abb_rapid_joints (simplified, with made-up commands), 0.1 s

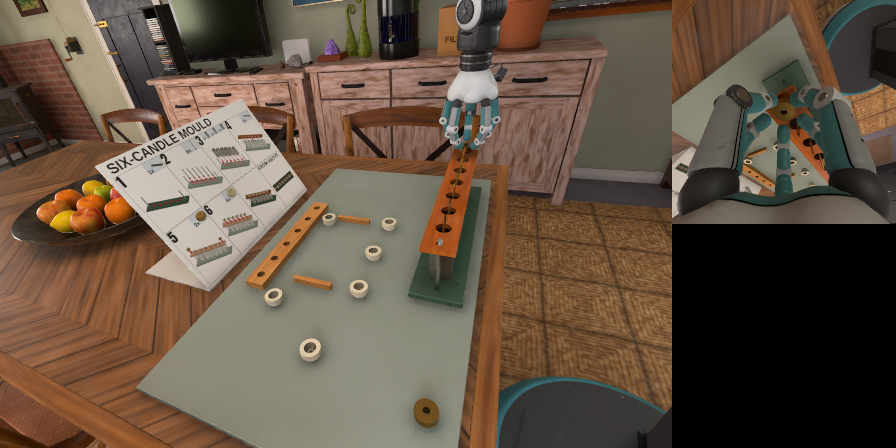R joints 29 32 116 0 33 -135, 469 -229 155, 0 0 -100, -28 96 0, 35, tips 0 -26 147, 24 -8 147, 15 21 147, -16 21 147, -24 -8 146. Torso joints 756. Base. Camera 275 525 455, 52 -64 -56, -82 -56 -12
MoveAbsJ [29.3,31.8,115.8,0.1,32.6,-135.3], v10, fine, tool0;
g_MoveTo 35.4;
Set_thumb [0.0,-25.8,146.6];
Set_index [24.4,-8.3,146.8];
Set_middle [15.0,20.7,146.6];
Set_ring [-15.6,20.6,146.8];
Set_little [-24.1,-7.9,146.3];
Set_torso [756.0];
Set_base [0.0,0.0,0.0];

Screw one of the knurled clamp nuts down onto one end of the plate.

MoveAbsJ [29.3,32.7,115.4,-0.1,32.0,-148.9], v40, fine, tool0;
g_MoveTo 34.8;
Set_thumb [0.0,-25.3,146.8];
Set_index [24.0,-7.9,146.0];
Set_middle [15.3,20.2,146.3];
Set_ring [-15.4,20.5,146.9];
Set_little [-24.2,-7.9,146.3];
Set_base [-0.2,-0.2,0.0];
